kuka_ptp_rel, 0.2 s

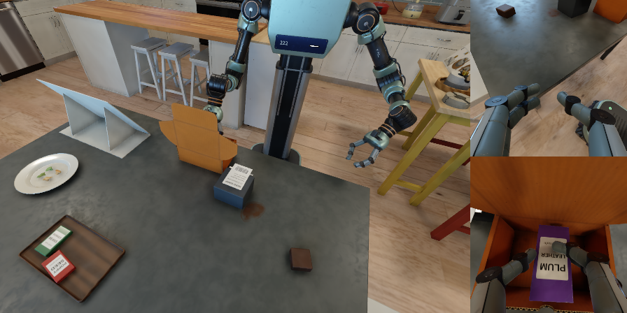R joints 8 12 108 7 -83 94, 567 -311 866, 53 -8 -84, -3 -100 8, 36, tips 0 -27 145, 12 13 144, -12 39 147. L joints -6 41 101 74 -60 39, 500 302 846, 46 -54 -71, -77 -64 0, 25, tips 0 21 145, 12 -20 147, -12 -20 147. Torso joints 713. Base. Camera 1244 -33 1469, -70 -16 -69, -24 97 3

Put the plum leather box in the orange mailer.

R: PTP_REL {A1 -0.93, A2 -0.92, A3 -4.07, A4 -0.83, A5 4.94, A6 -0.61}
R: GRIP(20.7)
L: GRIP(24.3)
